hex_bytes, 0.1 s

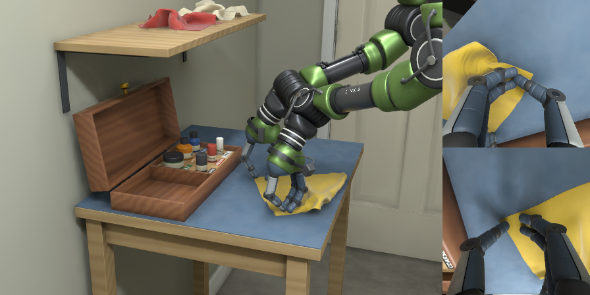R 107 541 1339, 2 100 -1, 98 -2 -21, 16, tips 0 -20 145, 12 13 147, -12 13 147. L 142 544 1145, 2 100 2, -86 3 -50, 0, tips 0 5 140, 12 -6 143, -12 -5 143. Base. Camera 559, 0 33 94, 100 0 0

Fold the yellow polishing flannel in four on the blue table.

7FB7FB7E780C7FF800EA98008008008008008008007EE8008017FE7EC800800800FFF80086F85D8007AC8428007B8843800800800
